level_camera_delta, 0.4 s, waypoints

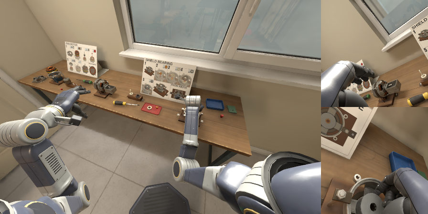R 217 579 468, 0 100 0, 60 0 80, 29, tips 15 16 124, 15 77 125, 6 44 74, -10 40 66, -22 39 60. L -342 356 342, -3 84 54, 4 55 -84, 96, tips 15 12 123, 21 -106 124, 4 -106 125, -13 -107 122, -28 -104 102. Base. Camera 641, 0 74 67, 100 0 0

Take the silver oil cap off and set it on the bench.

R501501500500500500482t503532492i504470492m500500495r500500495l502501495 L500500500 B500500500
